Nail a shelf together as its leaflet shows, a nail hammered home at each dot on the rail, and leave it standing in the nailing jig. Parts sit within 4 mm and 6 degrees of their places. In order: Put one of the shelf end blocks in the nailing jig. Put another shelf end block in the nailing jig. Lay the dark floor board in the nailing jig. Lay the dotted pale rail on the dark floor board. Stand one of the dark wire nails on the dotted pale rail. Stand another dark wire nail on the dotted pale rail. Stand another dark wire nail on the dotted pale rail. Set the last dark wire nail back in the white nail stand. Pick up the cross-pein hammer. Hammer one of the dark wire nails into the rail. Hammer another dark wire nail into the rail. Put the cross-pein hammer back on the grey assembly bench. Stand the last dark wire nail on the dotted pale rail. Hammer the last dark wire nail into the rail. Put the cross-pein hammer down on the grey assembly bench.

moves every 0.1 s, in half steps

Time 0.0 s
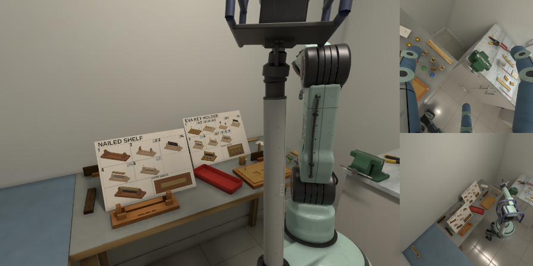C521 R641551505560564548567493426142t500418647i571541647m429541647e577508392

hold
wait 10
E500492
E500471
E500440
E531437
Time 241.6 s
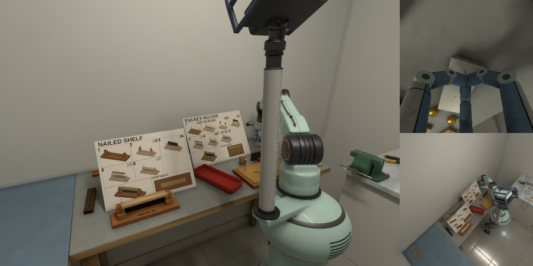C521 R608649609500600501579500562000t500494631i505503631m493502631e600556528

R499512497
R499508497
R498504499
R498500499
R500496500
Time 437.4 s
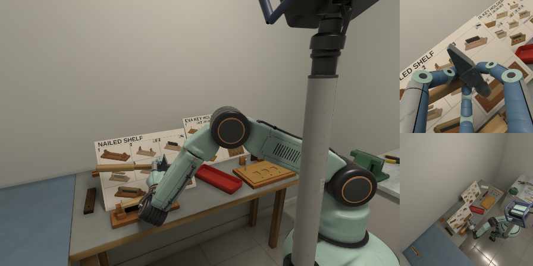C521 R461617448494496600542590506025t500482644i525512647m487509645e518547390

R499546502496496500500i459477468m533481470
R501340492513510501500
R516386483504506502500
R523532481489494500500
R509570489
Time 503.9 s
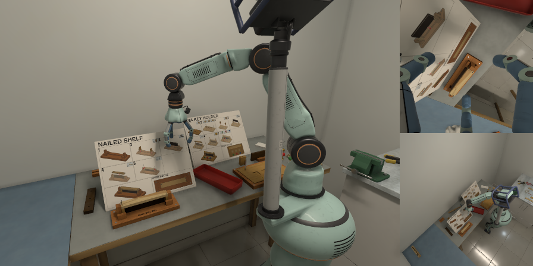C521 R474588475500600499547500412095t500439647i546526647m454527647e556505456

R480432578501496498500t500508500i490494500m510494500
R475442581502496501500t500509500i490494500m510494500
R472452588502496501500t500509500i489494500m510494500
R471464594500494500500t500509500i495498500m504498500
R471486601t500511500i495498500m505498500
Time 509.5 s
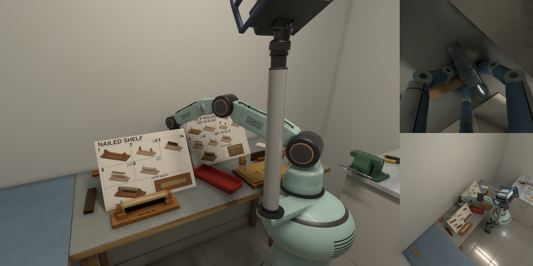C521 R465654541500600501560500420032t500478647i525515647m481511647e529557494

Rm505498500
Rt500502499i499499499m501499499
Rt500515494i483490492m516491491
Rt500526487i469482482m529483479
Rt500528484i465480477m532483475
Rt500522488i471483483m526486482
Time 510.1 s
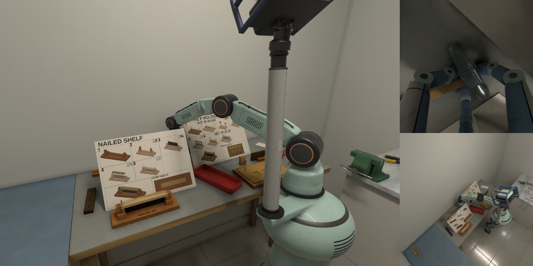C521 R465654541500600501560500420025t500482645i523514646m485508645e529557494

R500494500
R500486500t500521489
R496470498t500523487i470481481m528486480
R490456492t500526485i466480478m531484477
R486442487499500502500t500528483i463478474m534483473
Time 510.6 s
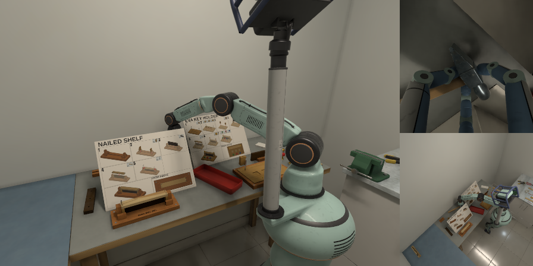C521 R464647540500600501560500420025t500482645i523514646m485508645e530555493

R484440487t500529481i462477472m535482471
R485446489
R489458491
R493472495
R497486497
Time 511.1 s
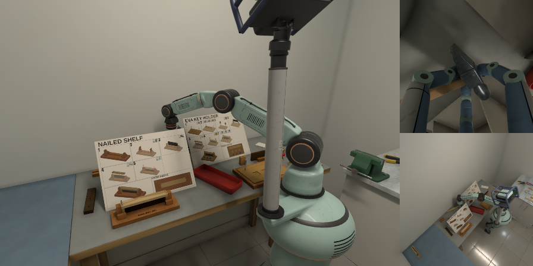C521 R460636538500600500560500420025t500483645i523514646m485508645e530551490

hold
hold
hold
R488476488m536483471
R473450476
R467426471
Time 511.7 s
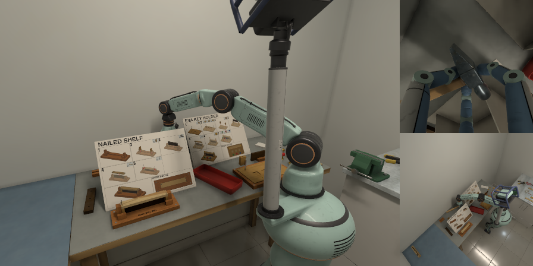C521 R457629534500600500560500420025t500483645i523514646m485509645e529550488

R472410473
R489398485
R510398498
R526400506
R536398507
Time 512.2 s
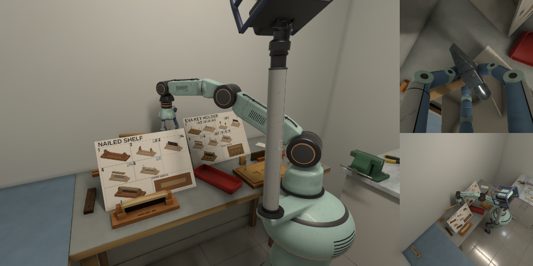C521 R457603532500600501559501420025t500483645i523514646m485509645e530544485

R543402501
R549408492
R551412478
R547418466
R538432462i462476471m536484472
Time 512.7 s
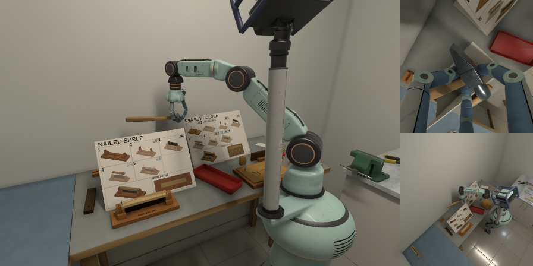C521 R470579527499600501559501420025t500483645i523514646m485509645e542525480

R527452466
R515474480
hold
hold
hold
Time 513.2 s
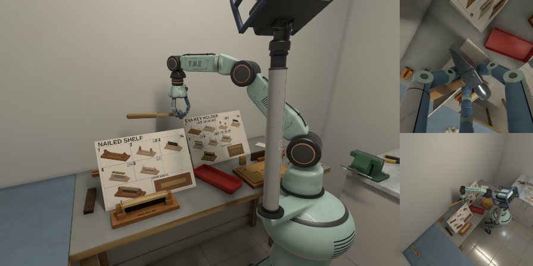C521 R473575524500600500559500420025t500483645i523514646m486509645e546520477

B499500500
Ri462477472m536484472 B493502500
B482507500
B470512500
B458517500
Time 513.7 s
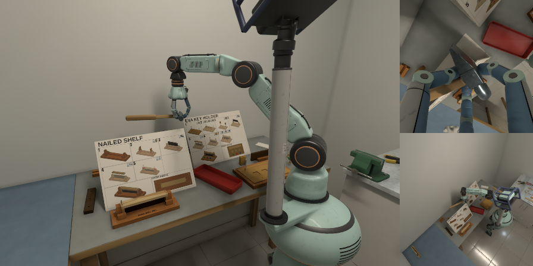C521 R474575514500600500559500420025t500483645i523514646m486509645e547520469

B450520500
B444522500
B443522500
B446521500
B449520499
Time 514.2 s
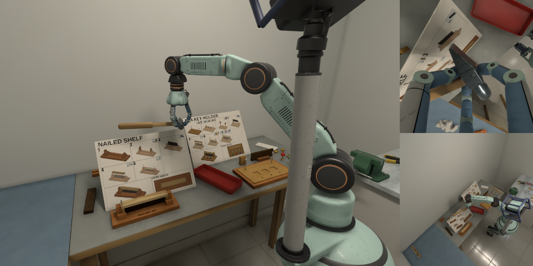C521 R476575481500600500559500420025t500483645i523514646m486509645e549520438

B457518499
B468513500
B480508500
B492503500
Ri461478471m536485472
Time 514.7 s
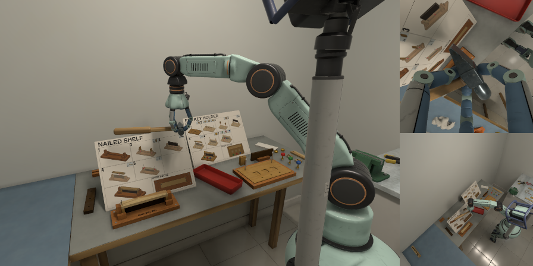C521 R477575467500600501559501420025t500483645i523514646m486509645e550520421

hold
hold
hold
hold
hold
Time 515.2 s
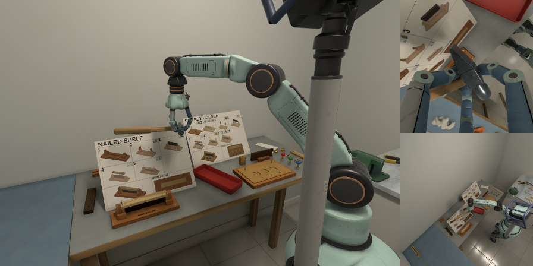C521 R477575468500600500559500420025t500483645i523514646m486509645e550520421

hold
R485508485514494504500
R466520468530486506500
R451528451543482507500
R444534446550480510500
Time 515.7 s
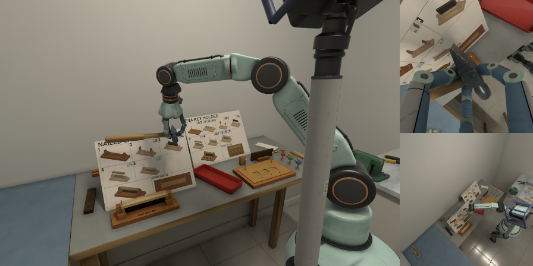C521 R469580462495597524567521429025t500483645i523514646m486509645e551515414

R443536446551478513500
R443538446551476517500
R443538446551476519500
R441540443550476521500
R443540446549476523500
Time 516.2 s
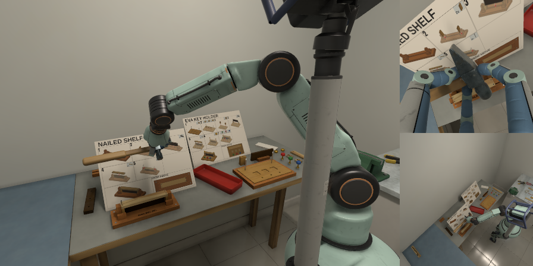C521 R452590449472573563572559464025t500484644i524515646m486510645e550512400

R443542446548476525500t500527483m536485472
R442542447545476527500
R440542447544476529500
R439544449545476532500
R441544449544476534500
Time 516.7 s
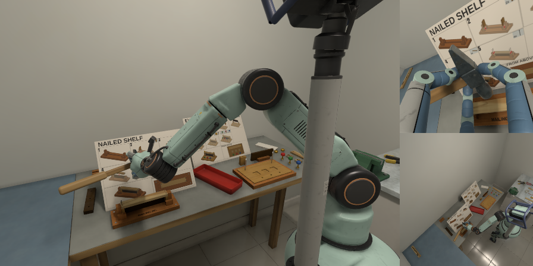C521 R435601436443531577557582509025t500485644i525515646m487511645e537521392

R439546449542474535500
R443546455537476535500
R462548467526484526500t501525484i459478470m534482473
R482544482514492514500
R496524494504496506500
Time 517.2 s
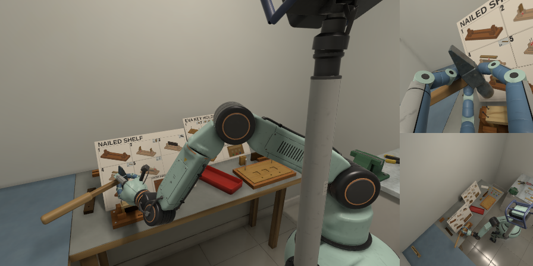C521 R424612427430499571536586536025t500485644i525515646m487512645e522543388

hold
Ri458479470
R500498500
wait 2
Rt501524485m534481473
R500496500
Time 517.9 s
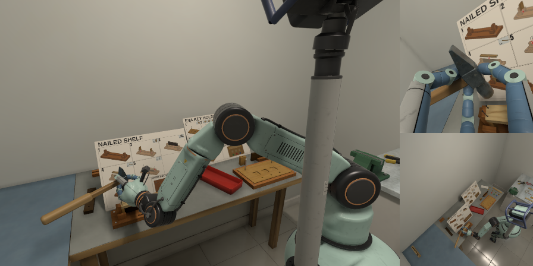C521 R424613427429499570535586537025t500485644i525515646m487512645e521544388

Rt501524485i458479469
hold
hold
R495426481497510507500
R492364462495516513500
R496390468494512508500
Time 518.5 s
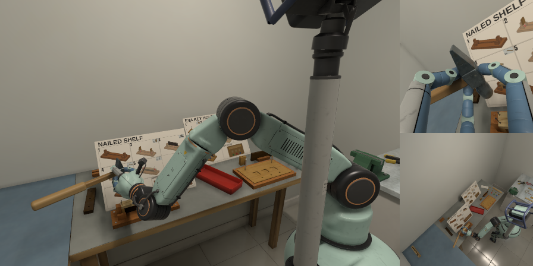C521 R423598423433497575533589533025t500485644i524516646m487512645e525537384

R500484489t501523485i458479469
R495628507492492494500t501523485m534481473
R494708510484484491500t501523486
R499544502496496498500t501523486
R505334493511510509500t501523486i458479469
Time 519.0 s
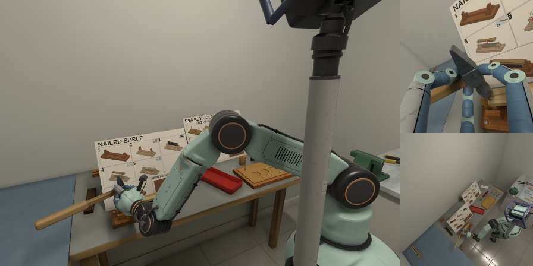C521 R422616423431503573535589529025t500485644i524516646m486512645e520546384

R510324491511512509500t501523486
R507456499502504501500t501523486
R493628506492490494500t501523486i458478468
R492712510484484491500t501523486
R499548502496498498500t501523486i458477467m536482472
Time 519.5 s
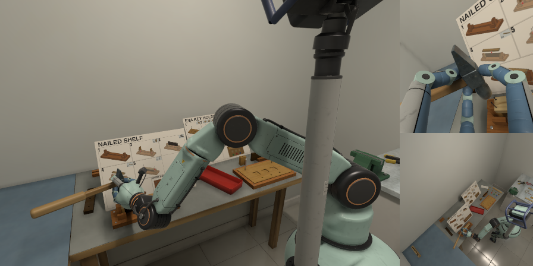C521 R423618423430505572535590528025t500485644i523517646m485511646e520547385

R505332493511512509500t501523486i459478468
R508324490511512509500t501523486i458479469
R507456499502504501500t501523486i459478469
R493630506492490494500t501523486
R492712510486484492500t501523486
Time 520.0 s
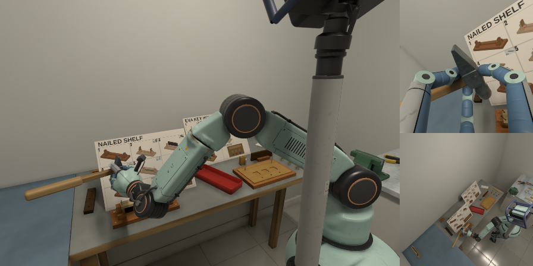C521 R423605422433501574533590529025t500485644i523517646m485511646e523540384

R499544502496498498500t501523486i459477468
R505342493510510508500t501522486i459478469m536482472
R502394501505504504500t501522486
R492554514492492494500t501523486
R485594515490492494500t501523486i458477467
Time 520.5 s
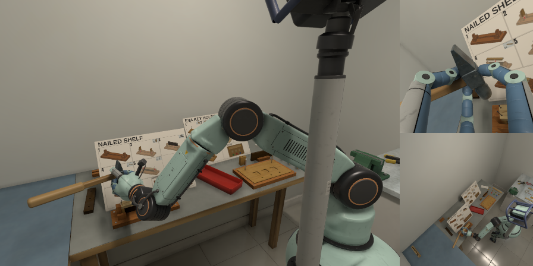C521 R422608424431503572534590528025t500485644i523517645m485511646e522541385

R491534505t501523486i459478469
Rt501522486
Rt501522486
Rt501522486
Rt501522486m536483471
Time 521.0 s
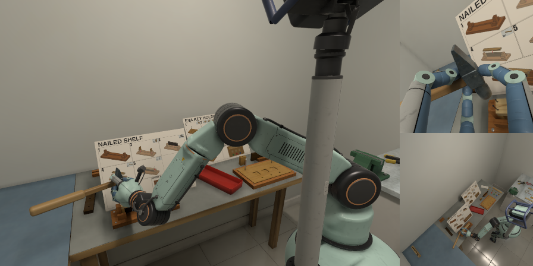C521 R421613424430505572534590527025t500485644i523517645m485511646e521544386

Rt501522486
R500500500t501522487
Rt501522487
Rt501522487
Rt501522487
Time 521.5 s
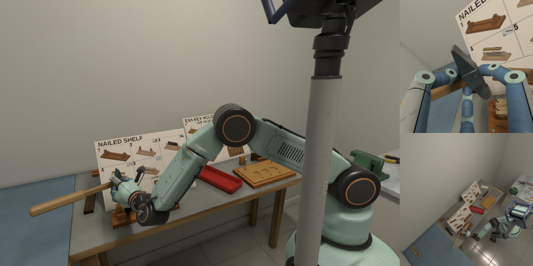C521 R421613424430505572535590527025t500485644i523517645m486511646e521544386

Rt501522487
R508460492506502500500t501522487
R517396479518506499500t501522487
R518384477518508499500t501522487
R512438488t501522487
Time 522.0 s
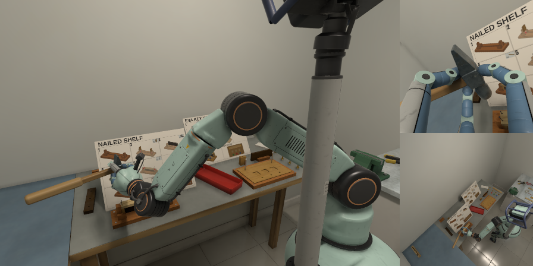C521 R424595421433498575537586534025t500485644i523517645m486511646e526535383

R500556500497496497500t501522487m537484471
R494696510487486490500t501522487
R494646508t501522487
R501420498507506505500t501522487
R508308490512512512500t500526482i461475472m534476469
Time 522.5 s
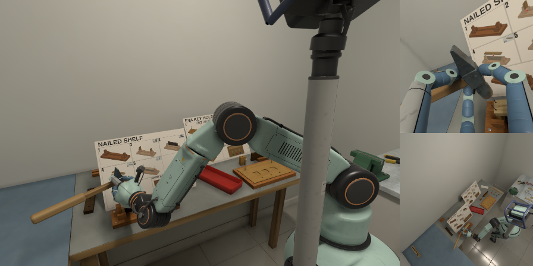C521 R423603421432500573537586535025t500485644i523516646m486511646e522542384

R510380491506508507500
R499544502496498498500
R489698511485486489500
R494648508
R503414497507506505500
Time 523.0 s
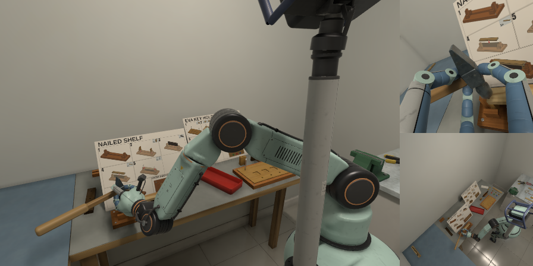C521 R423618422429506571539586532025t500485644i524515646m486511646e520547385

R509308489514514512500
R509378493
R498548504497496497500
R491698511485486489500
R495648507488490493500
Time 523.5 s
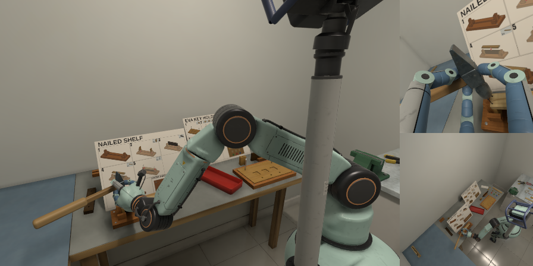C521 R423621422429507570539586531025t500485644i524515646m486511645e521544384

R502418496507506505500
R508308490515514511500
R509380493
R499548502496496498500
R492698510484486491500
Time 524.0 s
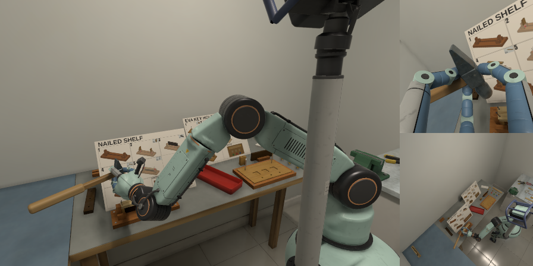C521 R424607421431502572537587533025t500484644i524514646m486510645e525538383

R497650507
R502418496507506505500
R506308490515514511500
R509382493
R498544504496496498500
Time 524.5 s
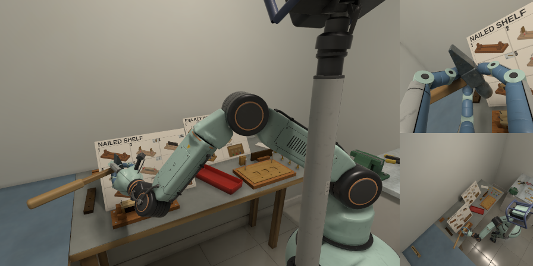C521 R425596421433498574536586535025t500484644i525514646m487510645e526535383

R491698511485486489500
R497646507
R503418497507506505500
R508310490514514512500
R508384492
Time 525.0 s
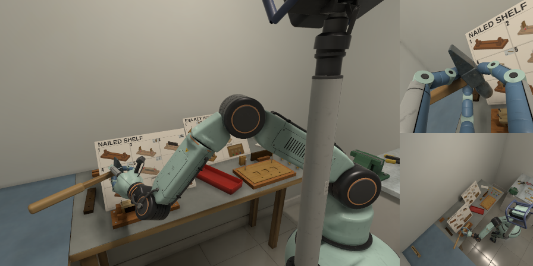C521 R424597421433498574536587535025t500484644i525514646m487511645e525537383

R497546503497496497500
R491698511485486489500
R497644507
R503420497507506505500
R508310490513514510500
